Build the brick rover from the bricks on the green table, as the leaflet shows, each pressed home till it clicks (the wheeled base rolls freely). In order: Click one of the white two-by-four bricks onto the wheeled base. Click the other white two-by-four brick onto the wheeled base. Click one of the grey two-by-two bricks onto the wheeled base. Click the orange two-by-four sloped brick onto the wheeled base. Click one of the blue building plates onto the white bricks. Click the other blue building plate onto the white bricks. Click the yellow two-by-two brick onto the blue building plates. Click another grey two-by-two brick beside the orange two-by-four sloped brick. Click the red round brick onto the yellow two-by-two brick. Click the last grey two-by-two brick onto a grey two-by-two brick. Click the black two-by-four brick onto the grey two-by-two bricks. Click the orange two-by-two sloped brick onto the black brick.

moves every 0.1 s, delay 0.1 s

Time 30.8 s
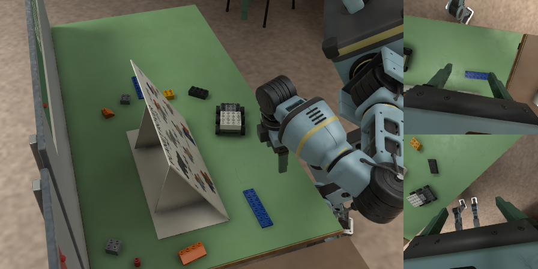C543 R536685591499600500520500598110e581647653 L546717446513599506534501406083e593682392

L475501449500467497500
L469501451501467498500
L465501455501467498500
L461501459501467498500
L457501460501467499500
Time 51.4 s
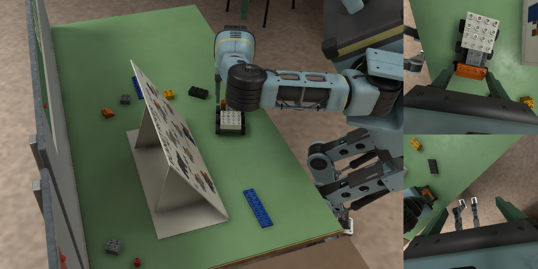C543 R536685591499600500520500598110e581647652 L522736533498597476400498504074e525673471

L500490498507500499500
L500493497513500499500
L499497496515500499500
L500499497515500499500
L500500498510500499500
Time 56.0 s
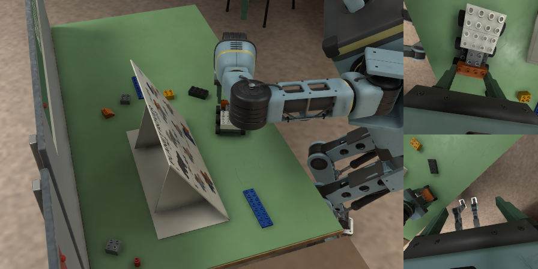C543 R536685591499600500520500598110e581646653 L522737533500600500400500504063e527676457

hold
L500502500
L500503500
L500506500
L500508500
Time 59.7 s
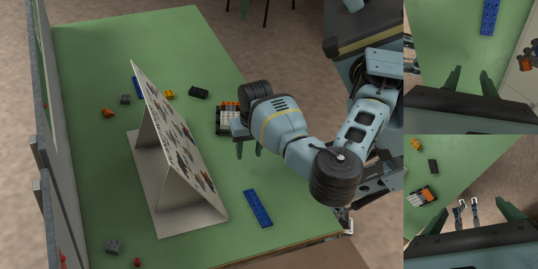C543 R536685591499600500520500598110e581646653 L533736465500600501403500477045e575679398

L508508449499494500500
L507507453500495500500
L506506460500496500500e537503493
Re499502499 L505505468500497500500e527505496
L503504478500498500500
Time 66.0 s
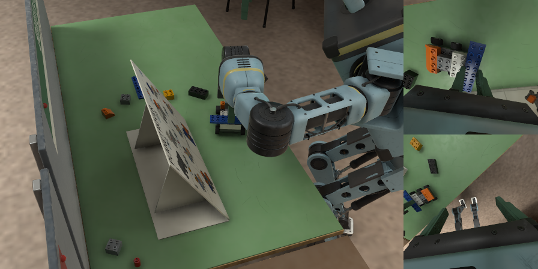C543 R536685591499600500520500598110e581647653 L521733509499600500496500400025e535675434

L500514499
L500510499
L500505498
L500500498
L500499499
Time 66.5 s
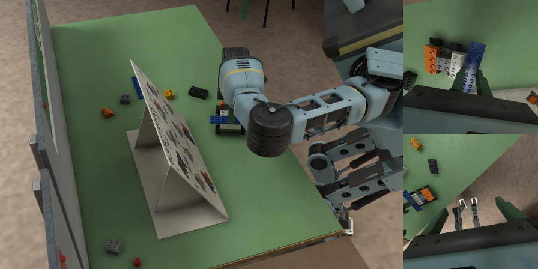C543 R536685591499600500520500598110e581647653 L521734509499600500496500400025e535675434

hold
hold
hold
L500499500500500500511
hold
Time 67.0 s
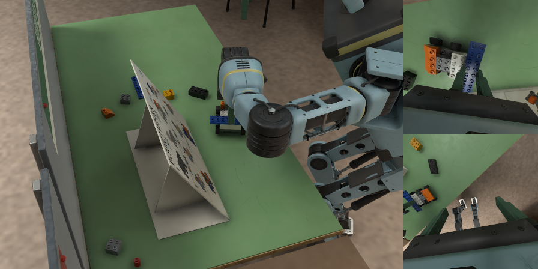C543 R536685591499600500520500598110e581647653 L521734509500600500496500400033e535675434

hold
hold
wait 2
L500496500500502500500
L500492500500507500500
L501491500500518500500
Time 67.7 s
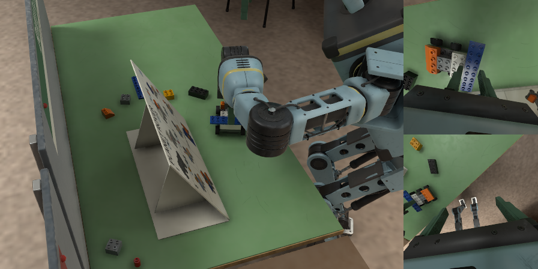C543 R536685591499600500520500598110e581647653 L521732509500600500491500400036e535674434

L501493499500527500500
L501494498500531500500e502495496
L501495497500533500500
L502495497500534500500
L502495497500533500500
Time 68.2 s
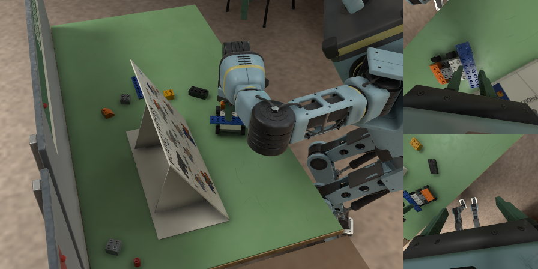C543 R536685591499600500520500598110e581647653 L522729508500600500438500421036e536673433

L502495497501534500500
L502495497501534500500e503498495
L503496497500534500500e502495498
L503496497500533500500
L502495496500534500500
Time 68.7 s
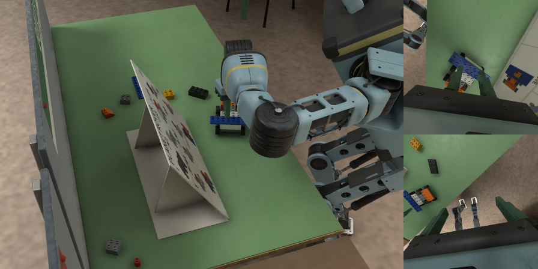C543 R536685591499600500520500598110e581646652 L523726506500600500403500475036e538672431

L502496496500534500500
L503496496500534500500
L503496496500534500500
L502496496500533500500
L502496496500533500500e502497498
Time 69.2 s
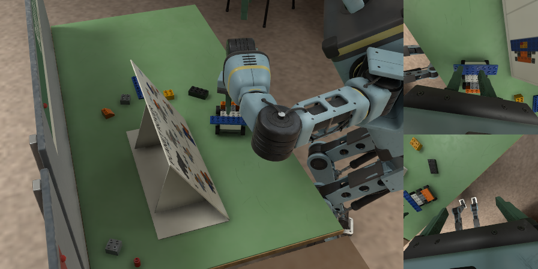C543 R536685591499600500520500598110e581647653 L524724504500600500407500538036e539673429

L503495496500534500500e503495496
L503495497500534500500
L503495497500534500500
L502496496501534500500
L502496496501533500500
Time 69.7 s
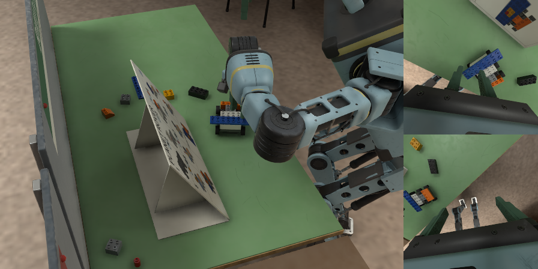C543 R536685591499600500520500598110e581647653 L526721501500600500454500589036e540673427

L503496496500533501500
L503496496500532501500e503496497
L502497497500530500500
L502497497500526500500
L501497498500521500500
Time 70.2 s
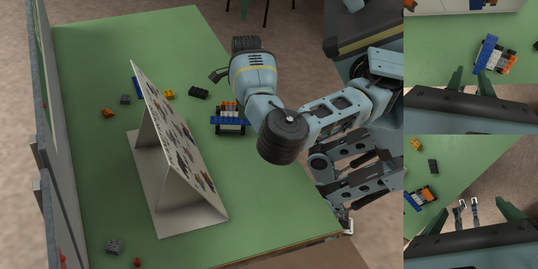C543 R536685591499600500520500598110e581646653 L527719500500600500504500600036e541672425

L501498499500515500500
L501499499500509500500
L500500499500505500500
hold
L500500500
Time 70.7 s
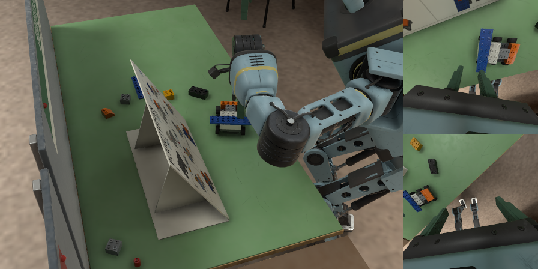C543 R536685591499600500520500598110e581646653 L527719499500600500520500598036e542673425

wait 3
B502502503
B510507511
B521515523
B530523534
B537529542
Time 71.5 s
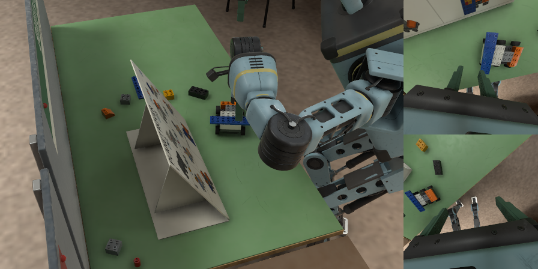C543 R527685583499600500516500599110e564646644 L523718491499600500516500599036e540673414

B541532546
B542533546
B539531544
B534526538
B526520529
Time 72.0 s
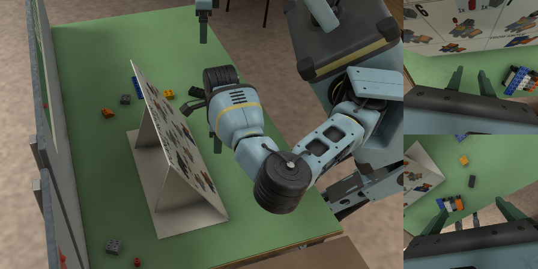C543 R495685549499600500499500600110e522646617 L506719458500600500499500600036e537673386

B515512517
hold
hold
hold
hold
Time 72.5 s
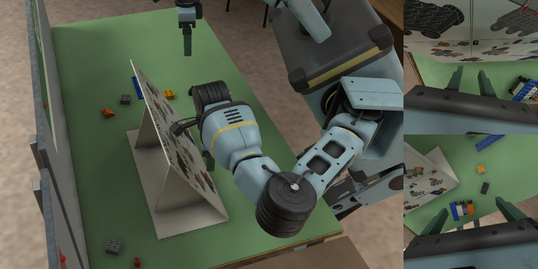C543 R489685540499600500494500600110e516646611 L504719449500600500494500600036e537673381

hold
hold
hold
R494505504500504500500
R487511508500509500500
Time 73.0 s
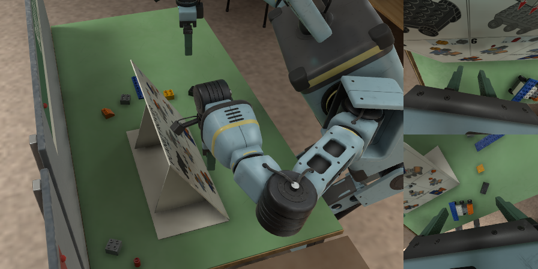C543 R488685540499600500495500600110e516647611 L504719449500600500494500600036e537673381

R478519513500515500500
R470526518500521500500
R465530521500524500500
R464531522500525500500
R464531522500525500500e496512501
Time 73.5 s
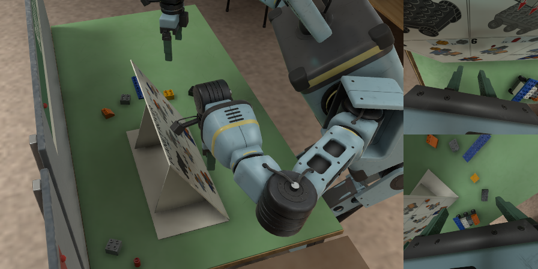C543 R473698549500600500530500595110e514655614 L504719449500600500494500600036e537673381

R464531522500525500500
R464531521500525501500
R464532521501525501500
R466533521501525500500
R468535519500525500500
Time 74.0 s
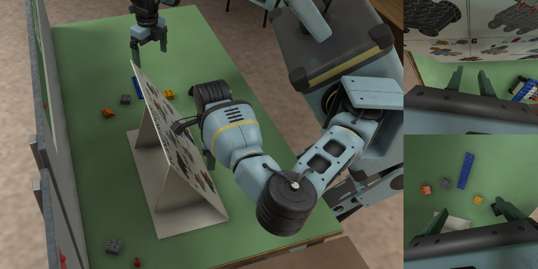C543 R454715561500600500571499571110e511663612 L504719449500600500494500600036e537673381

R474536515500523501500
R480537512500521501500
R487532507500517501500
R492527504500514501460e496508495
R496519502500510501460e497506497
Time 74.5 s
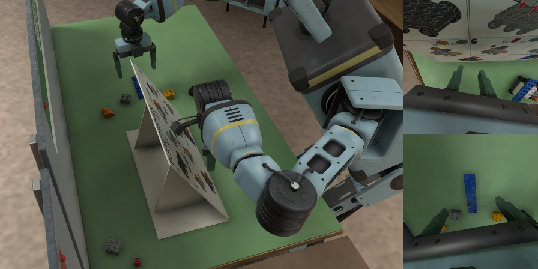C543 R442735568500600500593500536106e508671609 L504719449500600500494500600036e537673381

R499512500500506500460e499506499
R500506500500503500460
R500501500500500500467
hold
hold
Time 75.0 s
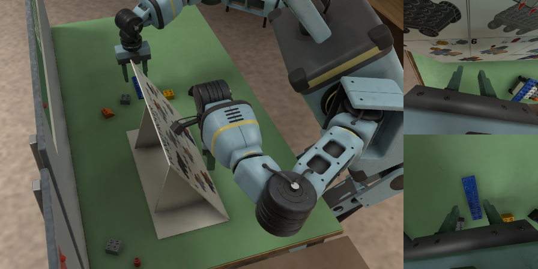C543 R442739568500600500595500531044e507673609 L504719449500600500494500600036e537673381

hold
hold
R502502500
R504503499500501501500
R504506499
R504509499
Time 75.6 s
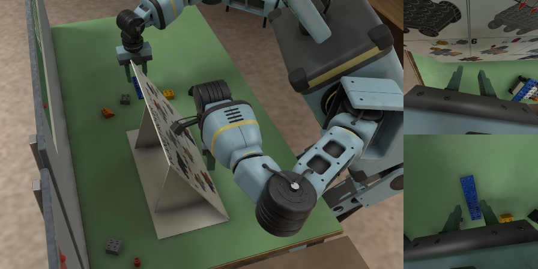C543 R443740568499600500595501530044e508673610 L504719449500600500494500600036e537673381

R503512500
R501513500
R500511500
R500507500
R500503500
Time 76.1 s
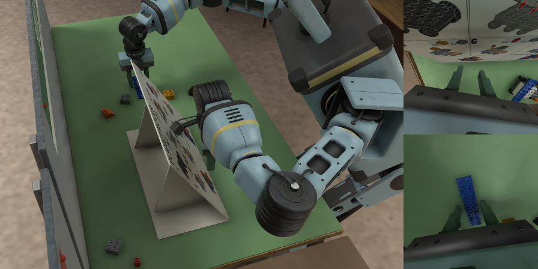C543 R444746568500600500595501530044e508676610 L504719449500600500494500600036e537673381

hold
R500501500500500500460
R500501500500500500460
R500500500500500500461
hold
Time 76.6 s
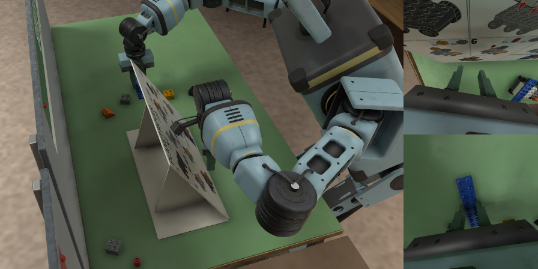C543 R444746568499600500595501530025e508676610 L504719449500600500494500600036e537673381

hold
hold
R501491499500499500500
R504483497500497500500
R517482488500491500500
R532486480500485499500
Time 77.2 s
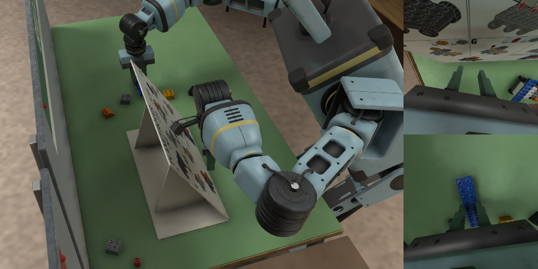C543 R447741566499600500593501536025e509673612 L504719449500600500494500600036e537673381

R541489475500482499500
R542490473500481499500e506490508
R544491472500481499500e503489503
R543491472500481499500e502491502
R544492472500481499500e500494498
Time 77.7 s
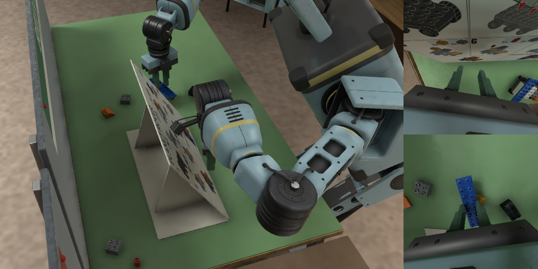C543 R470735551500600500575500567025e511668615 L504719449500600500494500600036e537673381

R543491472499481500500e499493496
R544491472499480500500e497493492
R544491472500480499500e495493489
R543491472500481499500e494490486
R543491472500481499500
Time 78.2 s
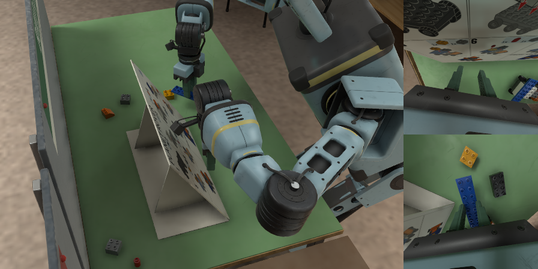C543 R494730535499600500545500589025e510664610 L504719449500600500494500600036e537673381

R544491472500481499500
R542491473500481500500
R539492475500483500500
R535493478500485499500
R527498483499488499500e495495479
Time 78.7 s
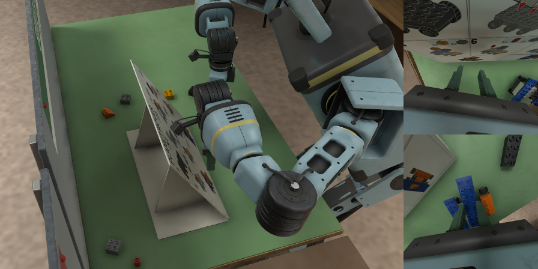C543 R516726521499600501514499599025e504660596 L504719449500600500494500600036e537673381

R520503488499490499500
R511507493500494500500
R504508497
R500505500
hold
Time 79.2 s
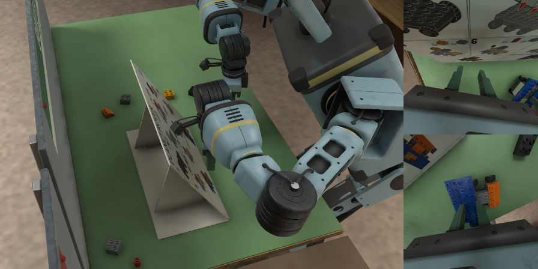C543 R521729518500600500504500600025e503660591 L504719449500600500494500600036e537673381

hold
R500500500
hold
R500501500
R500502501
R501504501
R501505501
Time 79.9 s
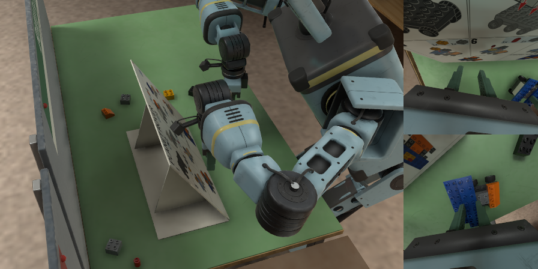C543 R521730518500600500504500600025e503661591 L504719449500600500494500600036e537673381

R500505500
R500505500
hold
hold
hold
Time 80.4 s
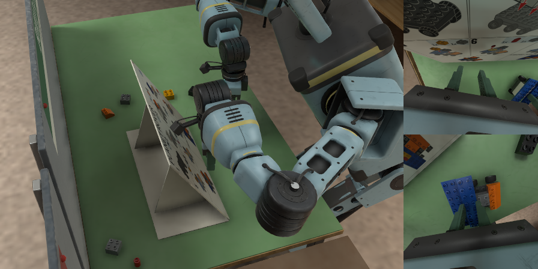C543 R522732518500600500504500600025e503662591 L504719449500600500494500600036e537673381

hold
R500501500
R500503500
R500503499
R500502499
R500501499500501500500
R500502499
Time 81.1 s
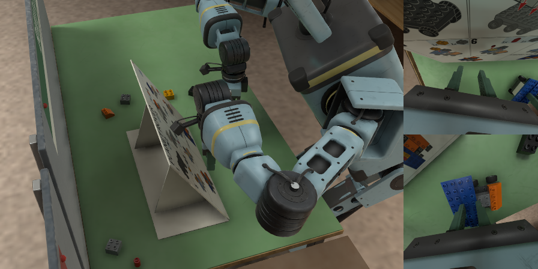C543 R521733518500600500505500600025e502663591 L504719449500600500494500600036e537673381

hold
R500502500
hold
hold
hold
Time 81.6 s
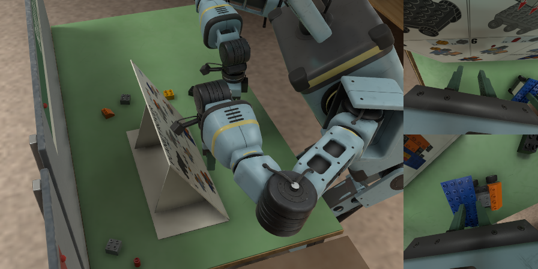C543 R521733517499600500505500600025e502663591 L504719449500600500494500600036e537673381

R500500501
R500497501
hold
R499498500
R499500500
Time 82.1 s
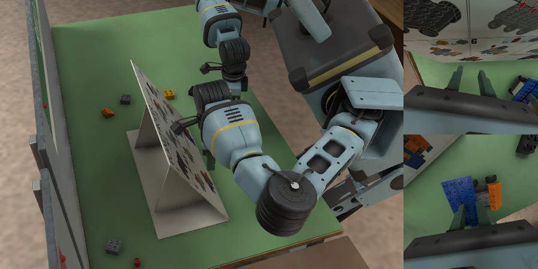C543 R521732518500600500505500600025e502662591 L504719449500600500494500600036e537673381

R500502500
hold
R500501499
R500502499
hold
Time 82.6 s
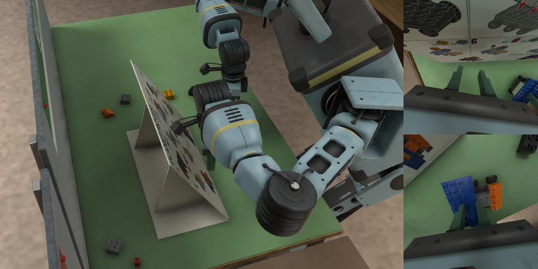C543 R521733517500600500505500600025e502663591 L504719449500600500494500600036e537673381

R500501500
R500501500
hold
hold
hold
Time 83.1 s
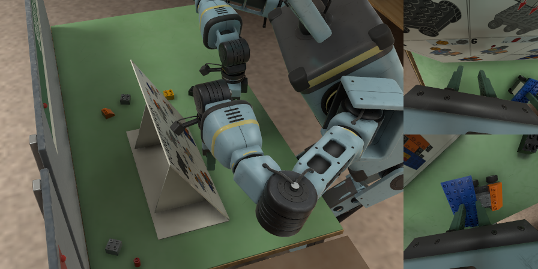C543 R521733517500600500505500600025e502663591 L504719449500600500494500600036e537673381

hold
R499500500500500500510
R499500500500500500506
hold
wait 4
R500497500
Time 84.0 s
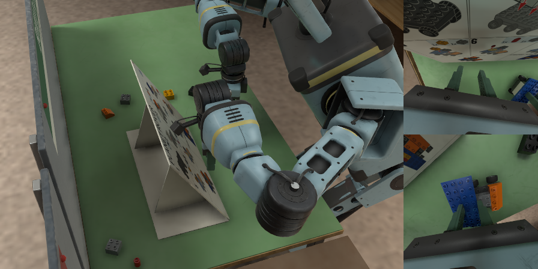C543 R521733517500600500505500600031e502663591 L504719449500600500494500600036e537673381

R500495500
R500495500
R500497500
hold
hold
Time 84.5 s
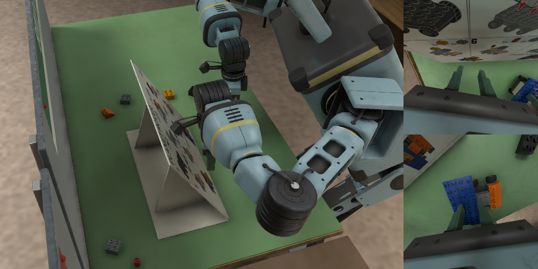C543 R521731517499600500505500600031e502662591 L504719449500600500494500600036e537673381

R500500500500500500483
hold
hold
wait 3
R500502500
R500505500
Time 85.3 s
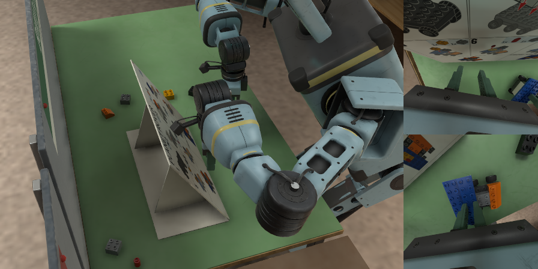C543 R521731517499600500505500600014e502662591 L504719449500600500494500600036e537673381

R500508500
R500508500
R500511501e499503499
R500514501
hold
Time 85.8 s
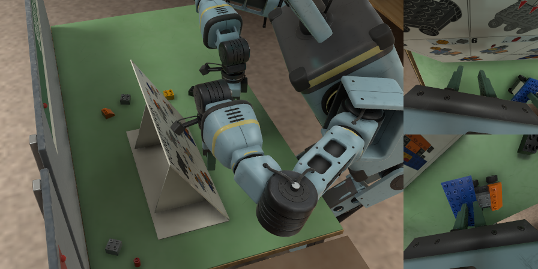C543 R521733517499600500505500600014e502663590 L504719449500600500494500600036e537673381

hold
R500506502
R500501502
R500500501
hold
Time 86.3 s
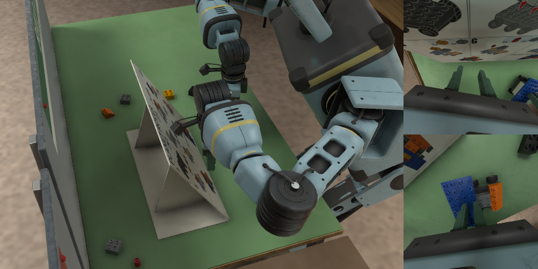C543 R521733517499600500505500600014e502663591 L504719449500600500494500600036e537673381

hold
hold
R497493502500503500500
R491488506500507500500
R478491516500515500500
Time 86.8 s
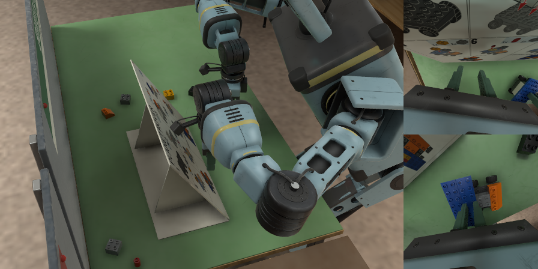C543 R520731518499600500508500600014e503661593 L504719449500600500494500600036e537673381

R466498525500522500537
R459501530500527500500e512502535
R457503531500528500500e513501533
R457503531500528500500
R457503531501528500500
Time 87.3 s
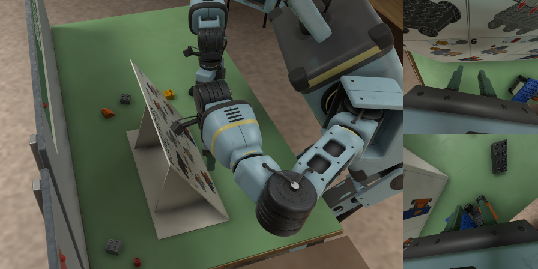C543 R500730533500600500551500586051e509663610 L504719449500600500494500600036e537673381

R456503531501528500500
R457503531500527501500
R461505529500526501500
R465508526500523500500e503504506
R473513520501519500500e501504503
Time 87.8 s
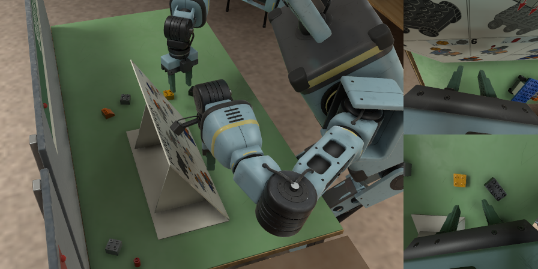C543 R478732549500600500587500550051e513666618 L504719449500600500494500600036e537673381

R481516513501516501500e499507501
R491516506500511501500e499507500
R497511502500507500500
R499506501
hold
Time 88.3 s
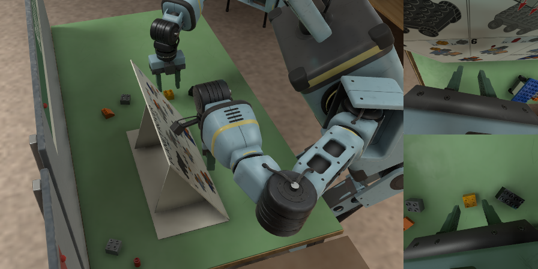C543 R471740555501600500596499528051e513669618 L504719449500600500494500600036e537673381

hold
hold
R500503500500500501500
R499507501500501501500
R499511501
R499512501
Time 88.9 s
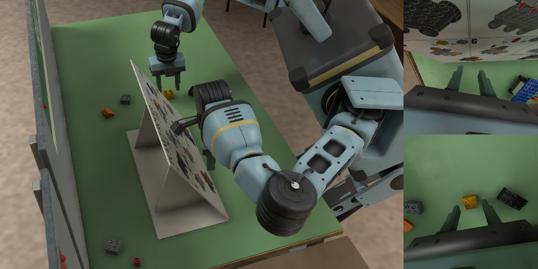C543 R471742555499600500596500528051e513670618 L504719449500600500494500600036e537673381

R500510500
R500507500
R500505500
hold
hold
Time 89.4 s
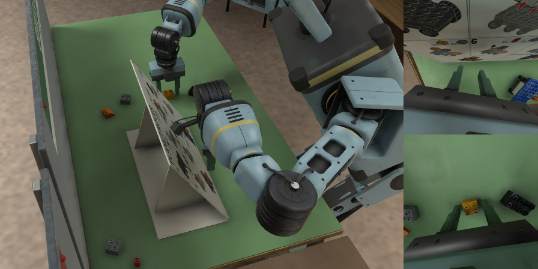C543 R470746555500600500596500528051e512672618 L504719449500600500494500600036e537673381

R500500500500500500460
R500500500500500500460
R500500500500500500460
R500500500500500500468
hold
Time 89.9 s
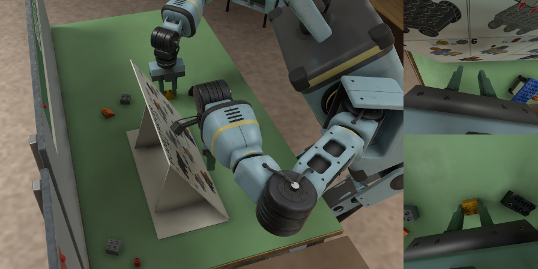C543 R470746555500600500596500528030e512672618 L504719449500600500494500600036e537673381

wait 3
R501492500
R502482498500501500500
R510473491500504500500
R520470483500506500500
R530476476500506499500e499484494
